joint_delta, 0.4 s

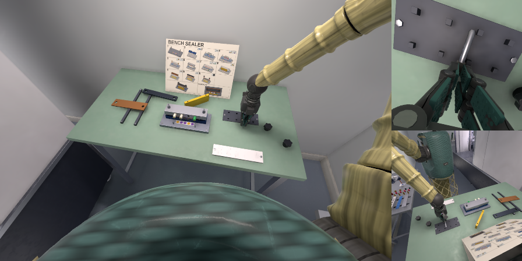R joints 129 27 12 113 -57 -32 53, 654 -293 34, -5 2 -100, -23 -97 -1, 7. Torso joints 716. Base. Head -3 54. Camera 123 -4 695, 59 -3 -81, -5 -100 0

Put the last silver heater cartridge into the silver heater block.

R504500498508495503506521 B500500500
